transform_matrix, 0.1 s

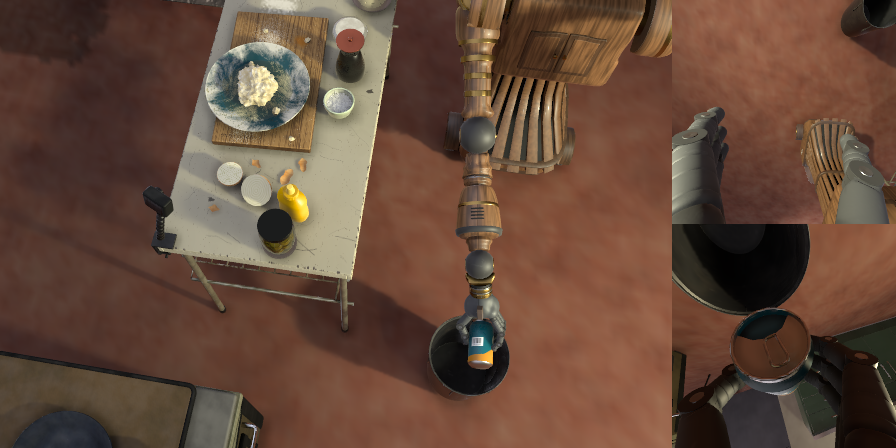R 857 -80 450, 67 22 -71, -5 97 26, 59, tips 0 -45 145, 23 28 146, 0 31 146, -23 29 146. L 436 371 845, 0 0 -100, 0 -100 0, 126, tips 0 76 145, 23 -74 147, 0 -74 147, -23 -74 147. Camera 1324 -371 2317, -37 -8 -93, -16 99 -2
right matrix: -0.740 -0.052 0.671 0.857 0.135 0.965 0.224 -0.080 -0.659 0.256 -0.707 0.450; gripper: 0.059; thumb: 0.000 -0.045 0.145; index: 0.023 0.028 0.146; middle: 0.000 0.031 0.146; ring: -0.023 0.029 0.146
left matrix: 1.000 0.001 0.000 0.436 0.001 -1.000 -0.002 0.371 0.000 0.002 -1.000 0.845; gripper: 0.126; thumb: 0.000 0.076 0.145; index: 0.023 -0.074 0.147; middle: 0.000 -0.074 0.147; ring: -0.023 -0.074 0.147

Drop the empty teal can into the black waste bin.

right matrix: -0.739 -0.054 0.671 0.856 0.134 0.965 0.225 -0.079 -0.660 0.256 -0.706 0.451; gripper: 0.044; thumb: 0.000 -0.032 0.144; index: 0.023 0.021 0.145; middle: 0.000 0.021 0.144; ring: -0.023 0.022 0.146
left matrix: 1.000 0.002 0.000 0.433 0.002 -1.000 -0.002 0.372 0.000 0.002 -1.000 0.846
